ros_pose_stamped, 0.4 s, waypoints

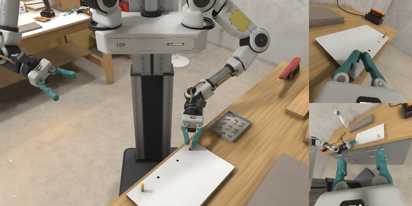R 398 -257 253, 31 87 -38, 85 -44 -31, 72. L 423 125 48, 95 -17 -24, -17 -98 0, 5. Camera 1029 -1 652, -80 1 -59, 1 100 -1
right_pose: {position: {x: 0.3979, y: -0.2569, z: 0.2530}, orientation: {x: -0.750, y: -0.358, z: -0.395, w: 0.393}}
right_gripper: {position: 0.0720}
left_pose: {position: {x: 0.4231, y: 0.1251, z: 0.0475}, orientation: {x: 0.786, y: -0.069, z: 0.612, w: 0.053}}
left_gripper: {position: 0.0053}

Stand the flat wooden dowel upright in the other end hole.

right_pose: {position: {x: 0.3983, y: -0.2570, z: 0.2527}, orientation: {x: -0.749, y: -0.358, z: -0.395, w: 0.392}}
left_pose: {position: {x: 0.4234, y: 0.1246, z: 0.0428}, orientation: {x: 0.786, y: -0.070, z: 0.612, w: 0.053}}
left_gripper: {position: 0.0000}
